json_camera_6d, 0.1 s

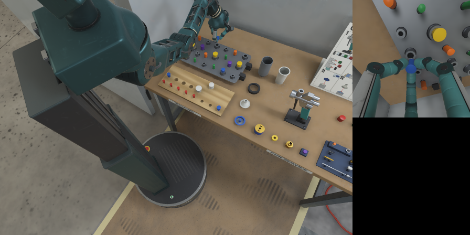R 219 -425 1167, 12 43 89, -99 14 7, 14, tips 0 -15 152, 13 7 152, -13 8 152. Base. Camera 981, -13 -42 -90
{"arm": {"position": [0.219, -0.425, 1.167], "rotation": [0.090, 0.893, -0.442, -0.988, 0.136, 0.072], "gripper": 0.014, "thumb": [0.000, -0.015, 0.152], "index": [0.013, 0.007, 0.152], "middle": [-0.013, 0.008, 0.152]}, "base": [0.000, 0.000, 0.000]}

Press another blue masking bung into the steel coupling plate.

{"arm": {"position": [0.221, -0.427, 1.168], "rotation": [0.093, 0.896, -0.435, -0.987, 0.139, 0.075], "gripper": 0.000, "thumb": [0.000, -0.007, 0.148], "index": [0.002, 0.001, 0.145], "middle": [-0.002, 0.001, 0.146]}, "base": [0.000, 0.000, 0.000]}
